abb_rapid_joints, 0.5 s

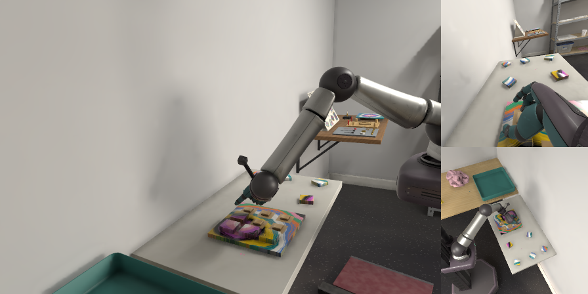R joints -41 67 17 74 102 -77 20, 573 324 62, 74 4 -67, 5 -100 0, 34, tips 15 13 124, 15 80 125, 6 43 72, -10 41 63, -21 40 56. Torso joints 694. Camera -71 1071 524, 68 -68 -26, -72 -69 -6
MoveAbsJ [-41.2,66.6,16.6,73.6,102.0,-77.2,19.7], vmax, fine, tool0;
g_MoveTo 34.2;
Set_thumb [15.2,12.6,124.3];
Set_index [15.5,80.4,125.4];
Set_middle [6.2,43.2,72.4];
Set_ring [-9.8,40.6,63.0];
Set_little [-21.5,39.6,56.0];
Set_torso [693.7];

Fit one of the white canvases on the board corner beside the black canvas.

MoveAbsJ [-29.7,72.2,14.8,60.5,110.4,-84.0,16.5], vmax, fine, tool0;
g_MoveTo 34.1;
Set_thumb [15.4,12.6,124.3];
Set_index [15.5,80.6,125.4];
Set_middle [6.1,43.7,74.1];
Set_ring [-9.8,40.6,65.4];
Set_little [-21.6,39.4,59.5];
